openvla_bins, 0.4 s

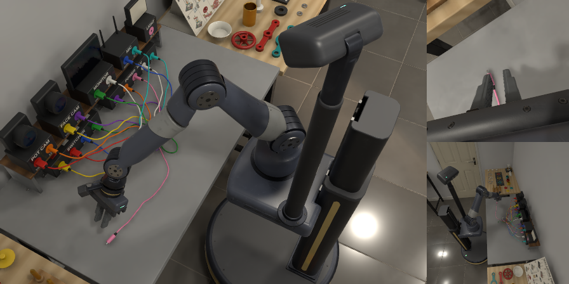R -331 233 1332, -34 79 51, -73 -56 39, 20. Base. Camera 1320, 0 -56 -83

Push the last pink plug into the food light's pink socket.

144 153 138 128 119 114 46 128 128 128
